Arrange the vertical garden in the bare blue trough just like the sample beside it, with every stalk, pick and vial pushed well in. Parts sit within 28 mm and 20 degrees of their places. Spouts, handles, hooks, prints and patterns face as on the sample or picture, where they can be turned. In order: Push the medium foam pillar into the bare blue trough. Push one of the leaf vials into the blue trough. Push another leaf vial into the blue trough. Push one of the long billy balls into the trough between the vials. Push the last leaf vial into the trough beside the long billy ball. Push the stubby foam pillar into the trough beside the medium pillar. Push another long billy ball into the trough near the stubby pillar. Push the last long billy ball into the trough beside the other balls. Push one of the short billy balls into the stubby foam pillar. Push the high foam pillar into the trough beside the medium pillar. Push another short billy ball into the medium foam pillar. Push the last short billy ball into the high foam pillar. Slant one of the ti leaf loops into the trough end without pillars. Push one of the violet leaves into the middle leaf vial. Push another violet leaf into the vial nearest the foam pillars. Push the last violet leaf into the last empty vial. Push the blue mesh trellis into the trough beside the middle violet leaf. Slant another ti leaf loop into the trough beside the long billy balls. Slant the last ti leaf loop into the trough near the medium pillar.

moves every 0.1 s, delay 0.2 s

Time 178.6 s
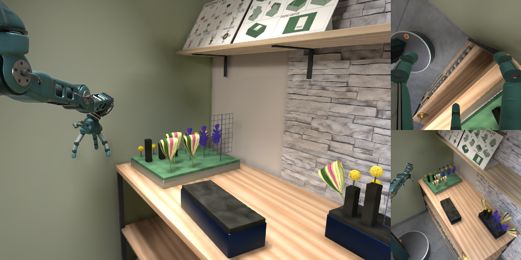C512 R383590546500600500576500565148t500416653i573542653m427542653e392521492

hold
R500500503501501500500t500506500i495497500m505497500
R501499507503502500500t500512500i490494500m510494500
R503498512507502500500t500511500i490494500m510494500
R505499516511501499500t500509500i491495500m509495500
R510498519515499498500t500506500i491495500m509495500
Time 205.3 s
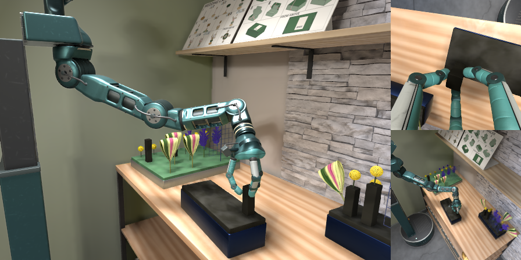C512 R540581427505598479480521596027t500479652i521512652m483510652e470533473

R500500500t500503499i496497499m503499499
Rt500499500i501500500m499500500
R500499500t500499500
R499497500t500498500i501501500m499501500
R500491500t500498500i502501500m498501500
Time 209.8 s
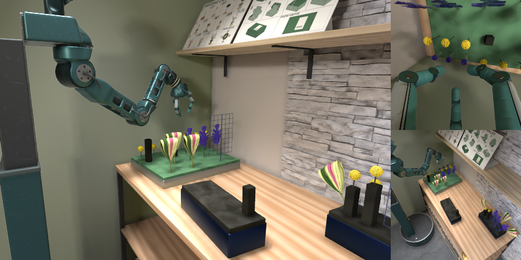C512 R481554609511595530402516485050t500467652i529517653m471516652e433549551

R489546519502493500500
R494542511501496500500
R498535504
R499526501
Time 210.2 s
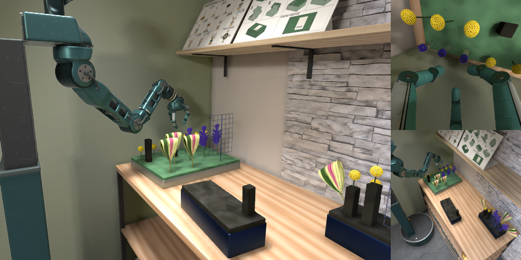C512 R476572618508594533404517476050t500467652i529517653m471516652e427557548

R500517500
R500507500
hold
hold
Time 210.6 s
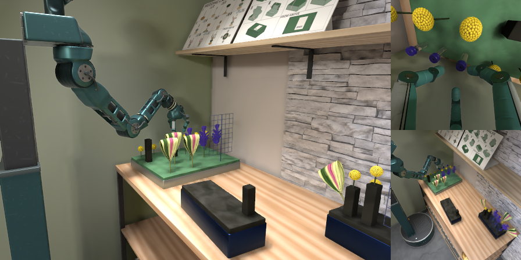C512 R476580618508594533405517475050t500467652i529517653m471516652e425560545

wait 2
R500505500t500504500i495497500m504498500
R500512500
R500518500t500504500i495497500m504498500
R501520500t500504500m503498500
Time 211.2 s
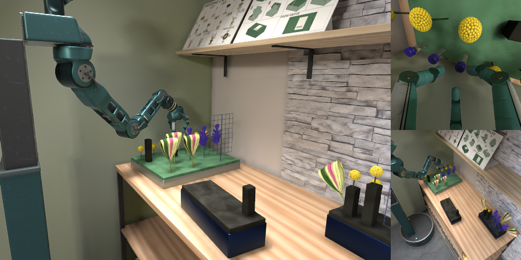C512 R476583618508594533405517476043t500470652i525515653m474515652e424561544

R501518500t500503499i495497498m504498498
R500514499t500501500i499500500m501499500
R500508499t500501500i497498499m503498499
Rt500505499i493496497m507496498
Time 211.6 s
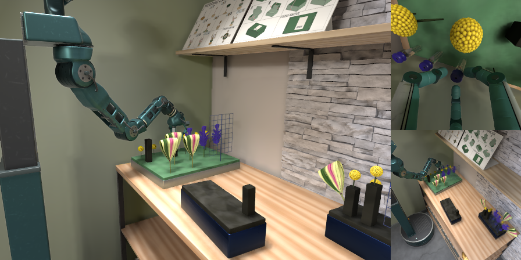C512 R476590618508594533405517476035t500473652i521512652m478513651e423563542

R500500500t500500501i499500500m501500500
Rt500499501i504502502m497502502
Rt500500501i501501502m499501502
Rt500505500i497498501m502499501
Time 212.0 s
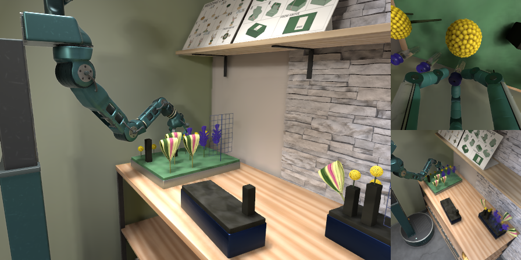C512 R476591618508594533405517476031t500474652i520511652m479512652e423564542

Rm504498500
Rt500505500i495497500m505497500
Rt500505500i495497500m504497500
Rt500501500i499500500m505497500
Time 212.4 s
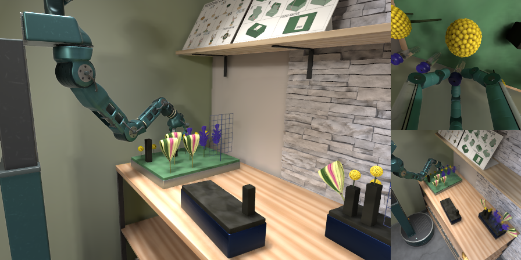C512 R476591618508594533405517476024t500479652i517510653m482510653e423564542

Rt500502499i496497498m504498498
Rt500506497i491495495m508495496
R500499500t500508496i489494494m508495495
R500493500t500507497i490494495
R500485500
R500478500t500507497i489494495m509495495
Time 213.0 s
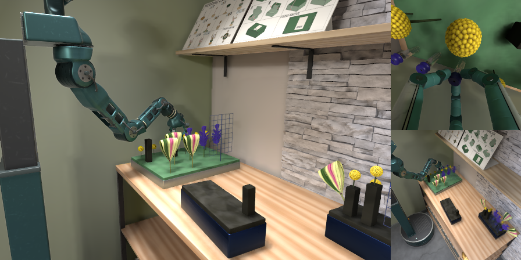C512 R476591618508594533405517475021t500481652i516509653m484509652e423564542

R500474500t500508497i488493494m511494495
R500469500t500509496i487492493m512493494
R500466498
R500461495500501500500
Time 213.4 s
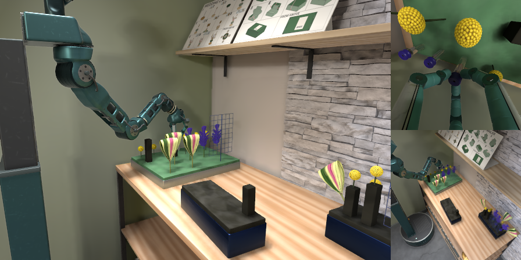C512 R476582618508594533405517476020t500481652i516509653m484509652e425560545

R501455490500502500500t500506497i491494495m508496496
R502451481500504500500
R502451473499506500500t500507497
R502456464499507501500t500508497i489493495m510494495
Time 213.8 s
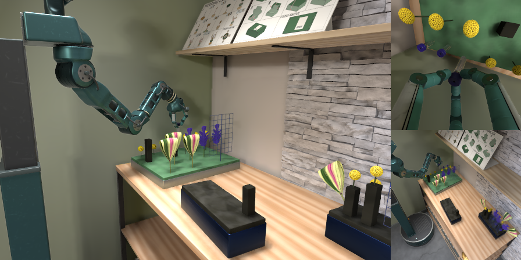C512 R477564616509594534404518478021t500481652i516509652m484509652e428555549

R501462458499508501500t500509497i488493494m511493495
R502470452500508500500t500509496i488492493m512493494
R504475449500508499500
R511477450502508494500
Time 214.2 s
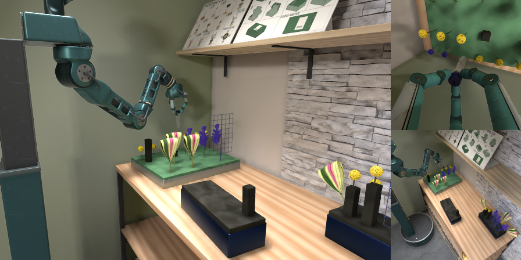C512 R477546600513594532402517488020t500481652i516509652m484509652e433551549

R519475452503508489500i488492494
R523477452503508488500
R523479452502509489500
R522481451501509489500
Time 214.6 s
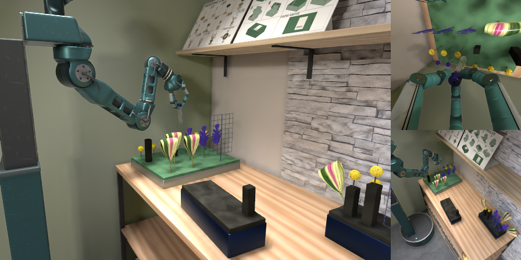C512 R483536579526590534404528500020t500481652i515509652m484509652e439552544

R521483450500509490500
R520486448500510491500t500507497i489493494m510494495
R519488447500510492500t500506498i491494496m508495496
R518490447499510493500i491494496
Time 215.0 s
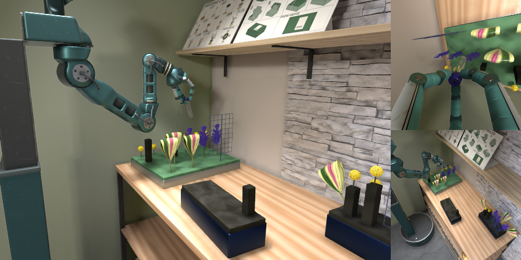C512 R492528558544584531410542513020t500481652i516509652m484509652e446552536

R517491447499510494500i491494496
R517494446499510496500i491494495
R517498446499509498500
R516502446499509499500
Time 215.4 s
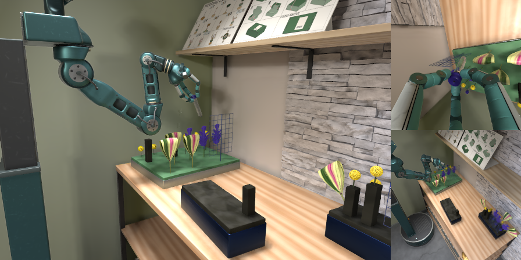C512 R500524536556579524417551525021t500481652i516509653m484509652e454553524

R515505446499509500500
R511509445500509502500
R508512445500509503500
R505517446501508505500
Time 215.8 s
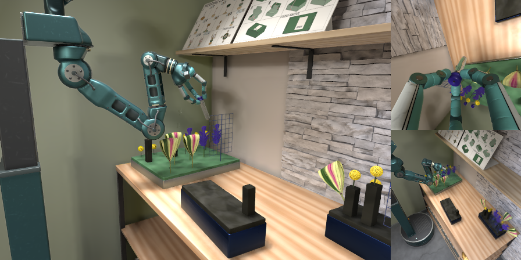C512 R507525512559579515422551535021t500481652i516509652m484509652e459554507

R503522448501508507500
R502528450502508510500i492494496m508495496
R501532453503508512500i492494496
R500535457504508514500i492494496
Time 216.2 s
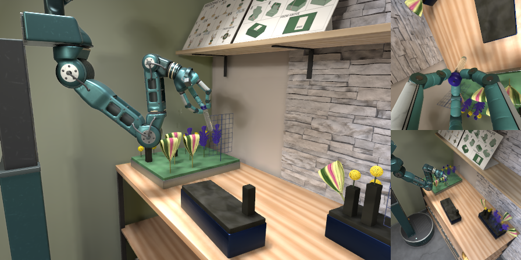C512 R509533490553584510422544545021t500481652i516509652m484509652e457558490

R499538460504509515500i492494496
R500539463504509515500t500508497i490493495m509494496
R504537465504508513500t500507497i491493495m508495496
R514533464503507508500t500508496i490492494m509494495
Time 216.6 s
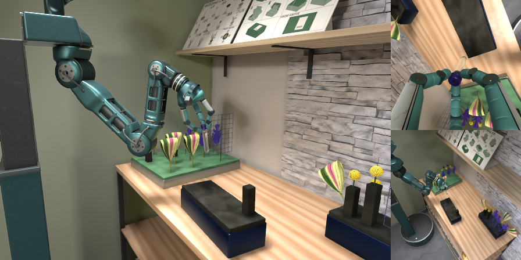C512 R508549471536593510421524557021t500481652i516509653m484509652e452562479

R523528462501507503500t500509496i489492494m511493494
R525525465499506500500i488491494
R521522471499505499500i488491493m511493494
R514519481499503499500i488491493m511493494
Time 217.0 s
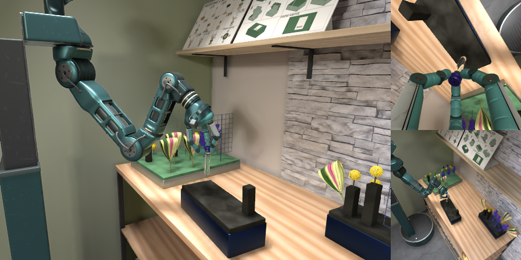C512 R514562456527596511426513566020t500481652i516509652m484509652e449563473

R509514489i488491493m511493494
R504507495499501499500t500508497i490492495m509494496
Rt500506498i492494496m507495497
Ri492493495
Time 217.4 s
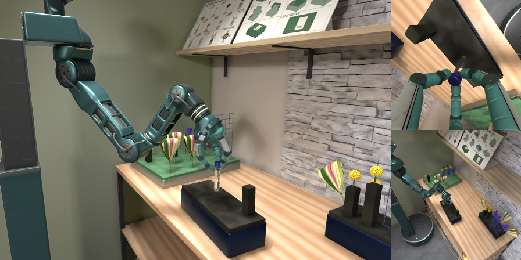C512 R520570448527596509428514568020t500481652i516509652m484509652e448564472

Rt500506497i492493496m508495496
R500501501i492493496
R500506500i492493496
R500512500i492493495
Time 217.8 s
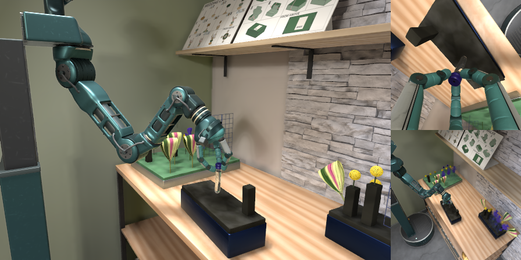C512 R520570448528596509429515568021t500481652i516509653m484509652e447564472

R500515500i492493495
R500515500i492493495
R500516500i492493496
R499517500i492493496
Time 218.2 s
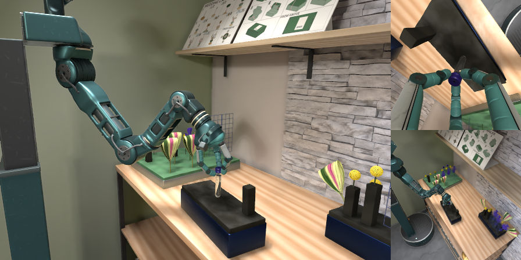C512 R520575448528596508429515568021t500481652i516509652m484509652e445566473

R499520500t500507497i491493495m509494495
R500522500t500509497i490492495m510494495
R500521500t500509496i489491494m511493494
R499519501i489491494
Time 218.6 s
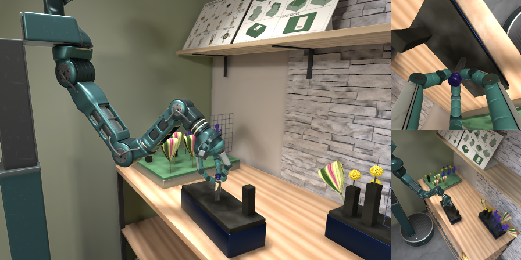C512 R520581448528596508429515568020t500481652i515509652m484509652e442569474

R500514501i489492494
R500508500i490492494
Rt500509496i491493495m510493495
Ri491492495m510493495
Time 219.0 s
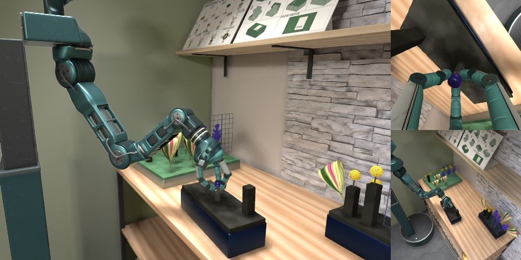C512 R520587448528596508429515568018t500481651i514508651m485509651e440570475

Rt500507498i493494497m508495497
R500502500t500502499i498498499m503498499
Rt500499500i501500500m499500500
R500501500t500499500
R500498500t500498500i501501500m499501500
R500491500t500498500i502501500m498501500
R500484501t500494500i507504500m495503500
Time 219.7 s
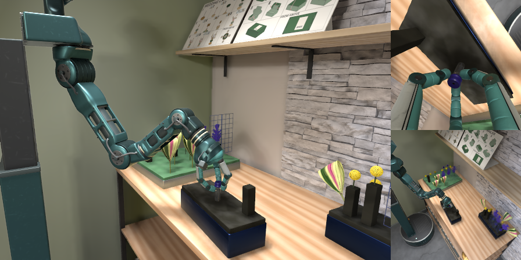C512 R520587448528596509429515568022t500480652i515509652m483510652e440570475

R498477503t500494500i509505499m494504500
R496473508500499500500i508504500
R490472520500497501500i504502501m497502501
R483473532501496501500
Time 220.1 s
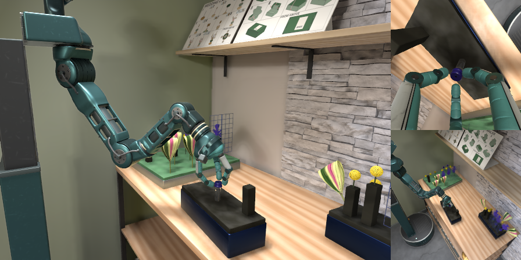C512 R519579449528596508429515568035t500473652i523513652m478513652e443568474

R478476541501495501500t500499500
R476477545501494501500
R476478548501494501500
R478480548501493501500
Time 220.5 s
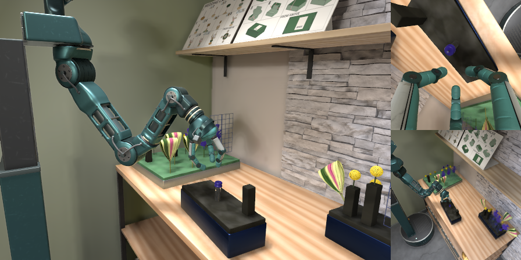C512 R512568463527596511424514564040t500472652i525515653m476514653e445568480

R486479549501492498500
R495476550500492494500
R500476552499491492500
R500479553499491492500
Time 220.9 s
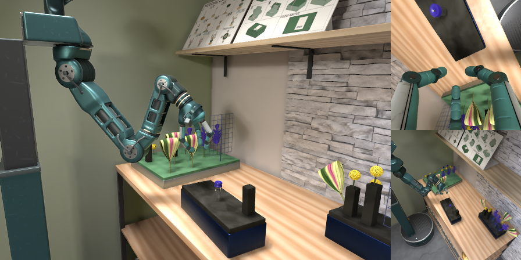C512 R505559483528595514419516556040t500472652i525514653m476514653e447567489

R499483555500491493500
R498487555501492495500
R496490555502492497500
R494493555502491499500
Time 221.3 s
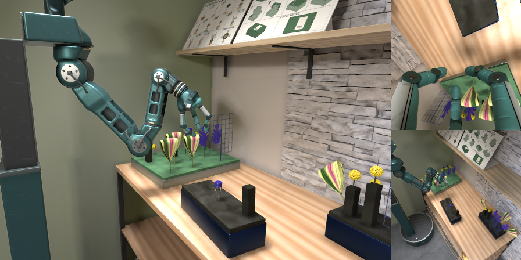C512 R505551506537592517415526545040t500472652i525514653m476514653e449565503

R492497555502491501500
R490500555502491502500
R488502555502491503500
R487504555502492504500
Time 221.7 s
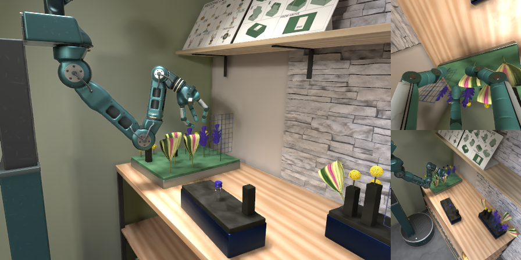C512 R502548529535591523410525535040t500472652i525514653m476514653e447563516

R486506554502492506500
R485508553501492507500
R483510553501492508500
R482512552500492509500
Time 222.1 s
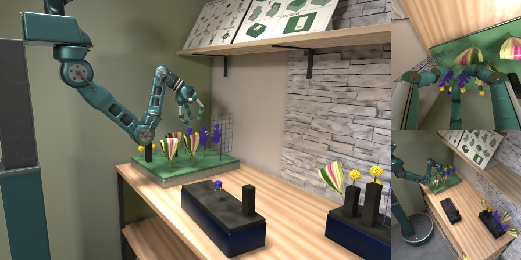C512 R496550552525592529405518524040t500472652i525514653m476514653e443561527

R483514551500492509500
R486514552500492508500
R493512553500493506500
R498510555501492503500
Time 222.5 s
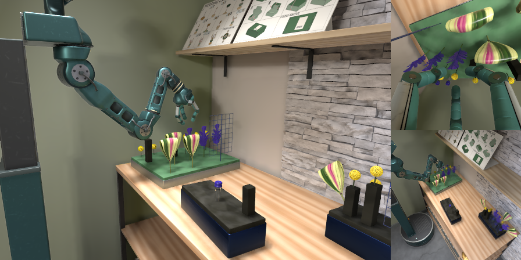C512 R489556575510595530401506513040t500472652i525514653m476514653e440558537

R502510555502492501500
R504512555502493500500
R505515554502493500500
R505517553502494500500
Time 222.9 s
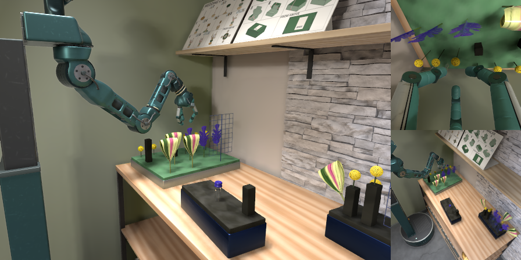C512 R488561598502595531400501502040t500472652i525514653m476514653e438551545

R505521551502494500500
R505525546502495500500
R504527535502496500500
R503526523
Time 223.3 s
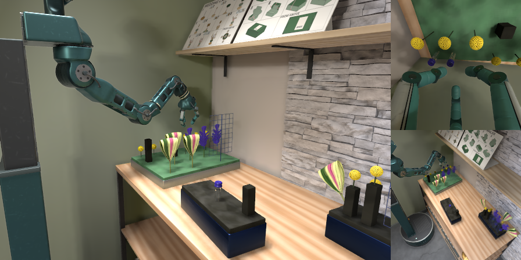C512 R489569620497595532400500492040t500472652i525514653m476514653e438542553

R502521512502499499500
R502515504
R502508500
hold
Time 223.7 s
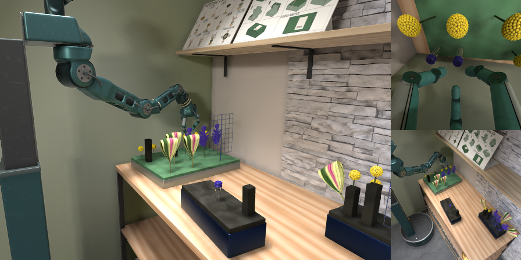C512 R490579629496594534401500489040t500472652i525514653m476514653e438540555

hold
hold
hold
R500500500
R500503500i498499499m502499499
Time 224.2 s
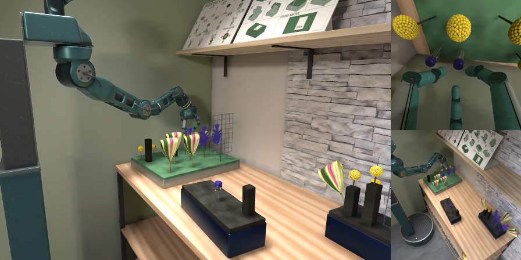C512 R490580629497594534401500489040t500472652i525514653m476514653e438540554

R500508500t500503499i494496498m506497498
R500515499t500501501i498499500m501499500
R501519499t500501500i498499500m502499500
R501520500t500505499i494497498m506497498
R500516500500500500500t500501500i501501500m499501500
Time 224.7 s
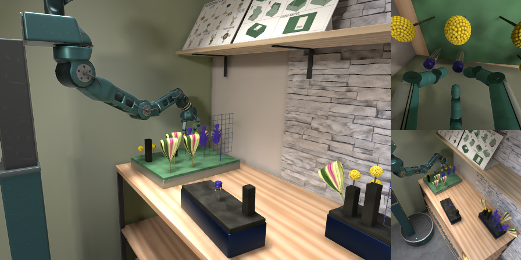C512 R490585629497594534401500489034t500473652i522513652m479512652e437542554

R499511500t500499501m497502501
R500505500
hold
hold
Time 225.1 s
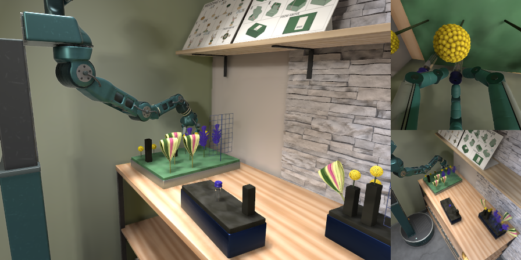C512 R491591629496594534401500489034t500474652i522513652m478512652e437543553

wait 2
Rt500503500i499499501m502499500
Rt500506500i497498501m504498500
Ri496498500
Rt500506500i495497500m504498500
Rt500505500i495497500m504498500
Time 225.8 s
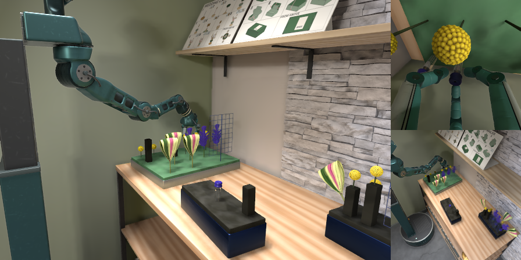C512 R491591629497594534401500489030t500478653i521512653m480512652e437543553

Rt500503500i495497500m504498500
Rt500502499i498499499m502499499
Rt500506497i494496496m506496497
Rt500510495i489494494m511494494
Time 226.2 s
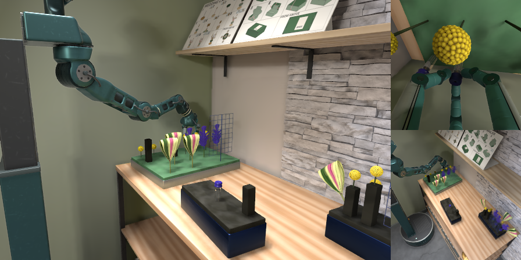C512 R491591629497594534401500489024t500481653i518510653m482510653e437543553

Rt500511495i487493493m513493493
R499498500m512493494
R499492500
R500485500i488493494
R500478500
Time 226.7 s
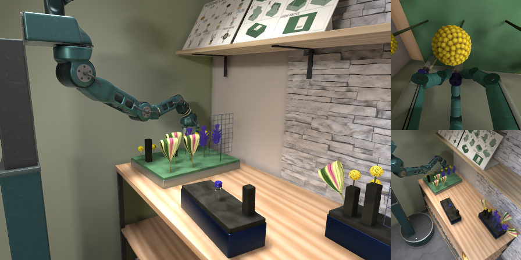C512 R491591629497594534401500489021t500482652i517510652m483510652e437543554

R499474500
R499470500
R500466498
R500460494499501500500
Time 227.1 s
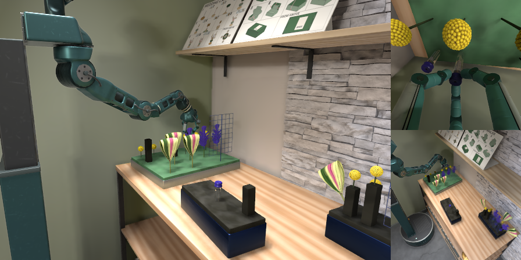C512 R491582629497594534401500489021t500482652i517510652m483510652e438540555

R501453490499502500500
R500450483498503499500
R498450475498505499500
R496454467498506499500
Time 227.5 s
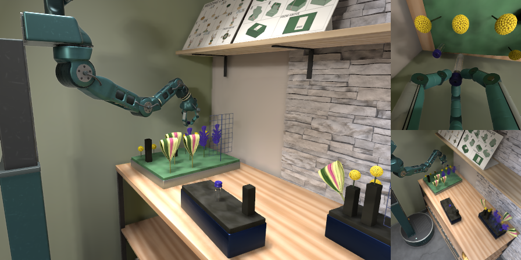C512 R491564626498594534400501491021t500482652i517510652m483510652e439536556

R494461460497506499500
R493470453497506499500
R492477448497506498500
R497480447498506496500
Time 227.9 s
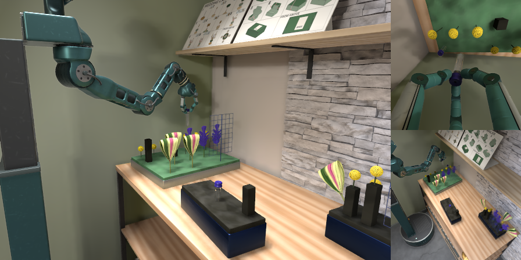C512 R489545611503595531400503500021t500482652i517510652m483510652e441537554

R503481448499506492500
R511480449500507488500
R515480449500507487500
R517481448499507487500
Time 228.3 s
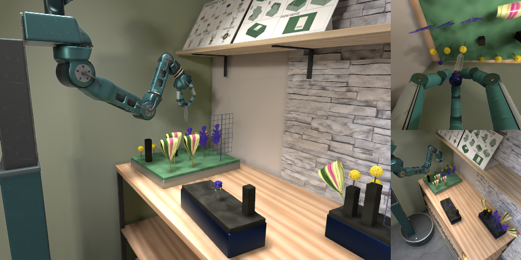C512 R489536589514594530401512509021t500482652i517510652m483510652e443543549

R517484447497507488500
R515487446496508489500
R514489446496508490500
R512491445496509491500
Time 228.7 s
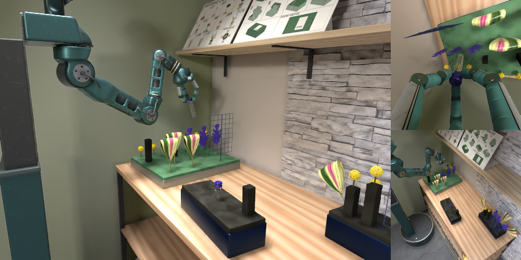C512 R496528568535590526407530518021t500482652i517510652m483510652e447546542

R511493444496509493500
R510497444495509494500
R509500444495509495500
R508503444496508497500
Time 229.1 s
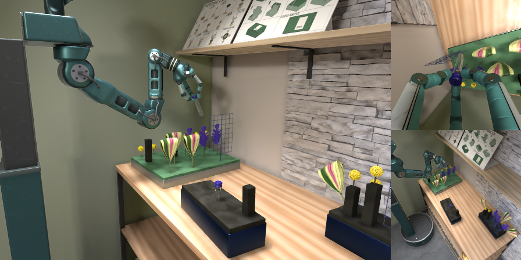C512 R501525544548586516414543528021t500482652i517510652m483510652e452549533

R508506444497508498500
R507513445497507500500
R506520448498506503500
R505529453500506506500
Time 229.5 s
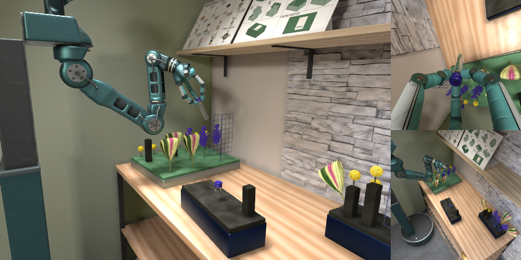C512 R505527520553585506420548535021t500482652i517510652m483510652e456553519

R503536457501506509500
R500543463502505512500
R498546468503505514500
R496548472503506514500
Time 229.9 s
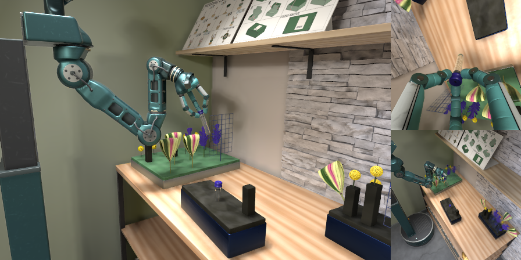C512 R506540500544590502418540542021t500482652i517510652m483510652e453561503

R497547474502506512500
R502542477501504507500
R507535479500503502500
R507527486
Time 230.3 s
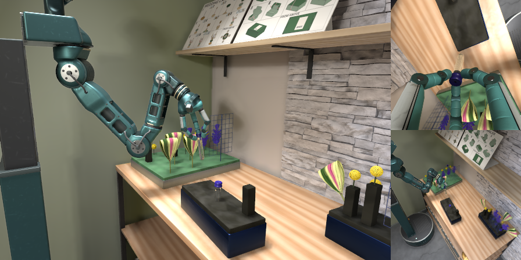C512 R505560488527596503416522550021t500482652i517510652m483510652e445569494

R504519492
R502510497
hold
hold
